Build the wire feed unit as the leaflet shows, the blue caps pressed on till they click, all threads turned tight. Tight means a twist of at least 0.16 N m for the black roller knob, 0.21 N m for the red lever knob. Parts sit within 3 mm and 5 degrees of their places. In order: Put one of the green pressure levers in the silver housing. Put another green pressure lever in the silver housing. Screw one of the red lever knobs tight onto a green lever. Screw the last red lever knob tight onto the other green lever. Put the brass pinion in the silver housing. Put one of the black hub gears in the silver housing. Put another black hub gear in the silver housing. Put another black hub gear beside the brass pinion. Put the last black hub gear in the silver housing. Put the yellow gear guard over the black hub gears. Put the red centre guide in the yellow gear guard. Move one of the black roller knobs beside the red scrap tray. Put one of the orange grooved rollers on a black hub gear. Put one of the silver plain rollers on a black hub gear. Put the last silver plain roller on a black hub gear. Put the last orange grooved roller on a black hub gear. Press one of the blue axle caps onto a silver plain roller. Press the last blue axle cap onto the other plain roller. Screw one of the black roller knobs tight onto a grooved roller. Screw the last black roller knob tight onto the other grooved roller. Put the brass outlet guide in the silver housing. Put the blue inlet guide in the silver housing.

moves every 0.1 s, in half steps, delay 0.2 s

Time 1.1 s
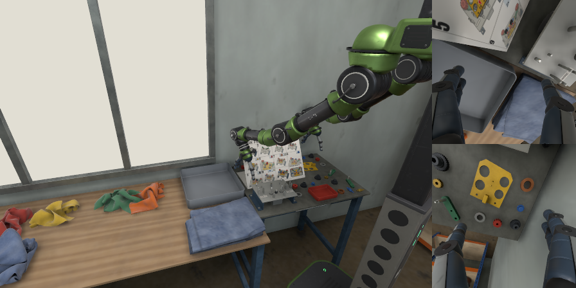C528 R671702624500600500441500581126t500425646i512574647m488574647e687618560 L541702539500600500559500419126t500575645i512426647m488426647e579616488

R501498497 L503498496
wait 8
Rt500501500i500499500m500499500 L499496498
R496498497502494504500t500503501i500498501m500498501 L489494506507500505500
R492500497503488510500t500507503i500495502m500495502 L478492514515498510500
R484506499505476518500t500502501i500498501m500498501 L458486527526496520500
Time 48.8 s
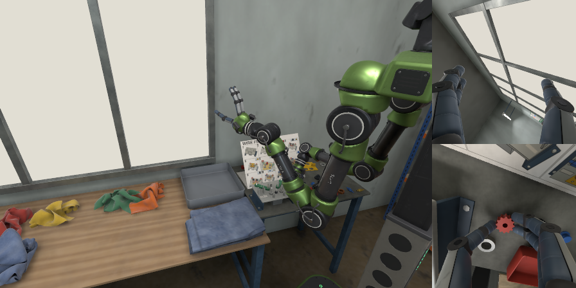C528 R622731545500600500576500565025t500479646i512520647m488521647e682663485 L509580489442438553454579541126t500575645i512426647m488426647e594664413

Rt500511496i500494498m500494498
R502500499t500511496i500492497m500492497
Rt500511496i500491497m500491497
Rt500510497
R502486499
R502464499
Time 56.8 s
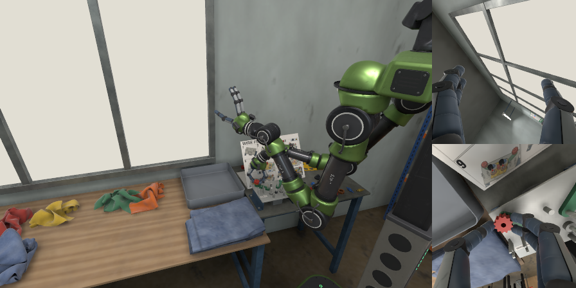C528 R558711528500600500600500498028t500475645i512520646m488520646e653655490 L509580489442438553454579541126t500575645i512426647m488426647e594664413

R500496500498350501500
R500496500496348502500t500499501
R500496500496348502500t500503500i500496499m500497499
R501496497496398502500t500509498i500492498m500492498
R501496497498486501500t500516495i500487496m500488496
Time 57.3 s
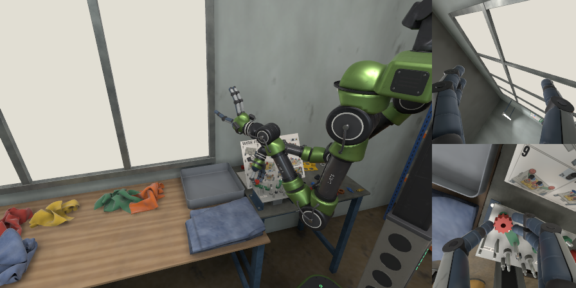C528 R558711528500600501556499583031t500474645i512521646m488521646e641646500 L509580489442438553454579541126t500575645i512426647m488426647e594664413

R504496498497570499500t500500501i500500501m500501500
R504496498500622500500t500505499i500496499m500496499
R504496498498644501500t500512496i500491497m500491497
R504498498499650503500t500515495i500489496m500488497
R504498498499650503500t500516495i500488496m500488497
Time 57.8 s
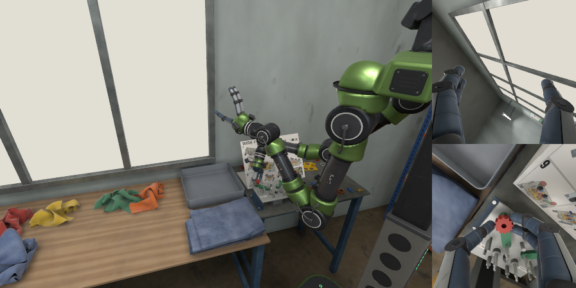C528 R558711528501600501564499577025t500477645i512518646m488519646e646649497 L509580489442438553454579541126t500575645i512426647m488426647e594664413

R504496498499648503500
R501496497500626504500t500509497i500494498m500494498
R501496497502584504500t500501500i500499500m500500499
R501498497502524504500t500499500i500502500m500502500
R502498499503456501500t500498500i500503500m500503500
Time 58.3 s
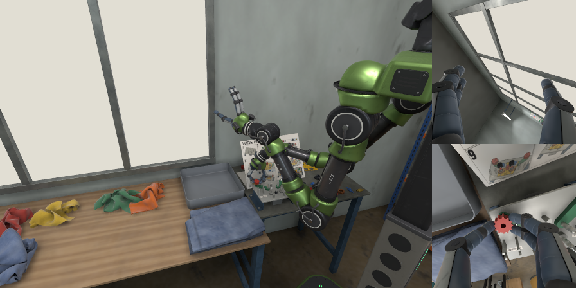C528 R558711528500600499600499490024t500477645i512518646m488518646e654656489 L509581489442438553454579541126t500575645i512426647m488426647e594664413

R502498499502402499500
R502498499502370499500
R500498500500356500500
R500498500499350503500
R500496500497348504500t500499501m500500501
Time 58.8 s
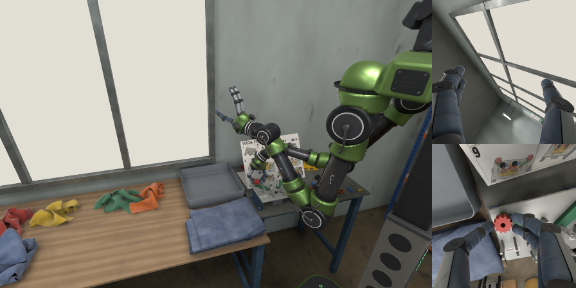C528 R559711528501600501595498531030t500474645i512521646m488521646e650653494 L509580489442438553454579541126t500575645i512426647m488426647e594664413

R500496500496348502500t500503500i500498500m500498500
R501494497496384502500t500501500i500500501m500500501
R502496499497468499500t500505500i500497500m500497500
R504496498497554499500i500497500
R504498500499614498500t500504500i500499500m500499500
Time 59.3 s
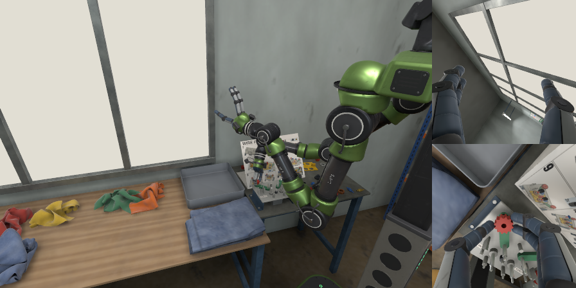C528 R558711528499600500530500595028t500476645i512521647m488521647e638643502 L509581489441438553454579541126t500575645i512426647m488426647e594664413

R504498498500640500500t500504499i500497499m500496499
R504498498501648502500t500511496i500492497m500491497
R504498498499650503500t500517493i500487495m500487495
R502498499500648504500i500488496m500489496
R502496499500634504500t500511496i500493498m500493498
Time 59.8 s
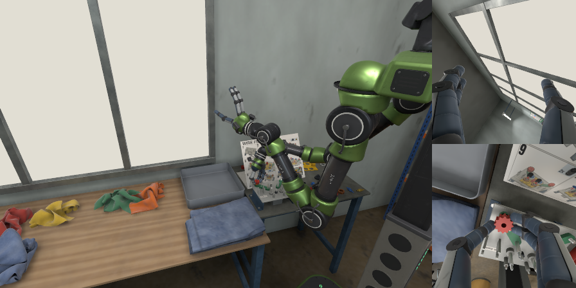C528 R558711528501600500588499548023t500478645i512518646m488518646e650653494 L509580489442438553454579541126t500575645i512426647m488426647e594664413

R502496499502594504500t500502500i500499500m500499500
R502496499502540504500t500498500i500502500m500502500
R502496499501468502500t500497500i500503500m500503500
R503498501503412501500t500497500i500504500m500504500
R503498501502374499500t500498500
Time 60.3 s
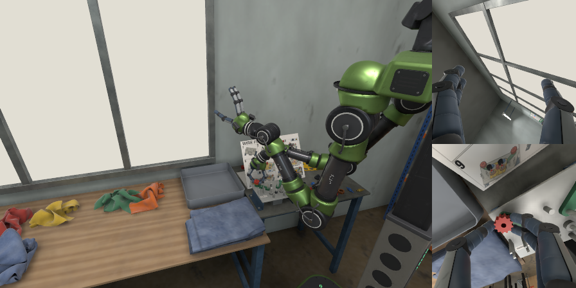C528 R558711528500600500599500483026t500476645i512519646m488519646e654656489 L509580489442438553454579541126t500575645i512426647m488426647e594664413

R500498500501356502500
R500496500499350503500t500499500
R499496498496348502500t500505500i500496500m500496500
R499496498498350501500
R501496497498370501500i500496500
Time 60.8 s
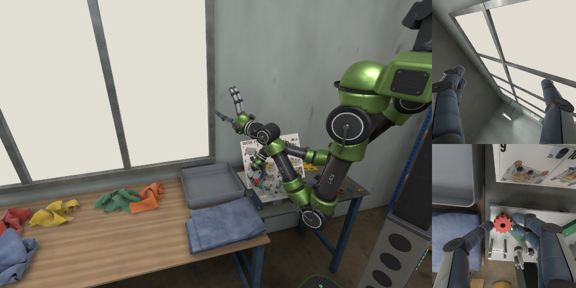C528 R559711528501600501578499563032t500473645i512523646m488522646e646650497 L509581489442438553454579541126t500575645i512426647m488426647e594664413

R502496499498450501500t500501500i500501500m500501500
R504496498497538499500t500507498i500495499m500496499
R504498498497606499500t500513495i500490497m500490497
R504496498498636501500t500516493i500487495m500486495
R504496498498648501500i500489496
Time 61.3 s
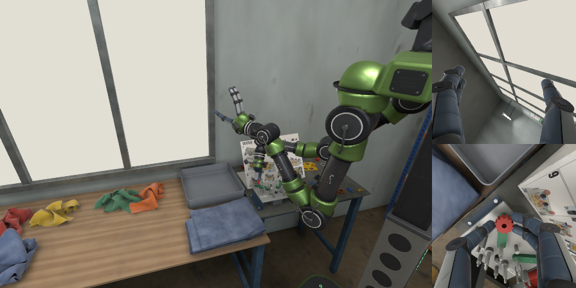C528 R558711528500600501543499590025t500478645i512519646m488519646e642646500 L508581489441438553454579541126t500575645i512426647m488426647e594664413

R504496498499650503500t500516494i500488496m500487495
R504496498499650503500m500488496
R504494498500640504500t500513496i500492497m500491497
R503494496500602504500t500504499i500497499m500497499
R501496497502554504500t500499500i500501500m500501500
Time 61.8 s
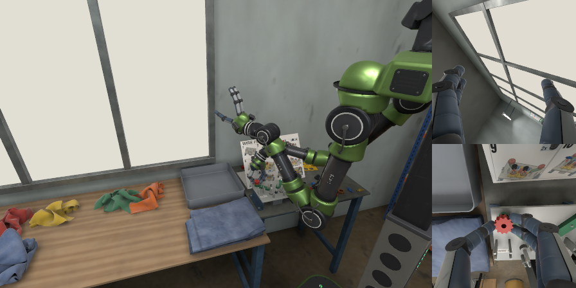C528 R558711528502600499599499514022t500478644i512517646m488517646e653655491 L508581489441438553454579541126t500575645i512426647m488426647e594664413

R501496497501482502500t500498500i500503500m500503500
R502496499503422501500t500498500i500503500m500503500
R503498501503378501500
R500498500501358502500t500500499
R500498500499352503500
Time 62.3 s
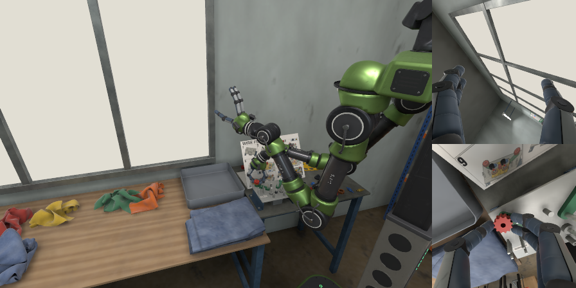C528 R559711528501600500600499505029t500474645i512520646m488520646e653655491 L509580489442438553454579541126t500575645i512426647m488426647e594664413

R500496500498350501500t500499501i500498501m500498501
R500496500498350501500t500501500i500499500m500499500
R500496500498354501500t500506499i500496499m500495499
R501494497496390502500t500514496i500491497m500490497
Rt500517495i500488496m500488496
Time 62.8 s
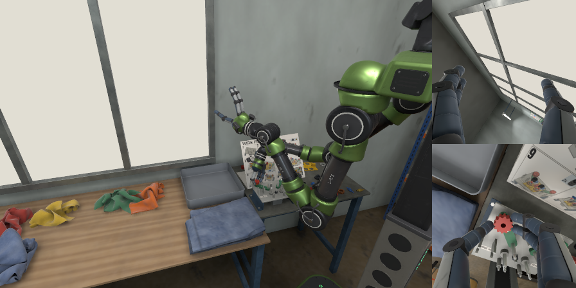C528 R558711528500600502550499587029t500474645i512520646m488520646e640645501 L509580489442438553454579541126t500575645i512426647m488426647e594664413

R503496496497472499500t500514495i500488496
Rt500514495i500487496m500487496
hold
hold
hold
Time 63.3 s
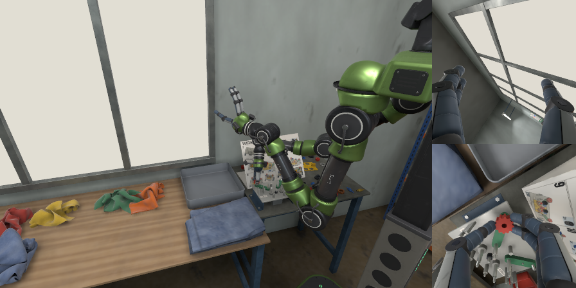C528 R558711528499600500513500599023t500479644i512518646m488518646e635640503 L509581489442438553454579541126t500575645i512426647m488426647e594664413

R502496499500546500500
R502496499500592500500
R504496498500632500500
R504496498500646500500
R504496498499650503500
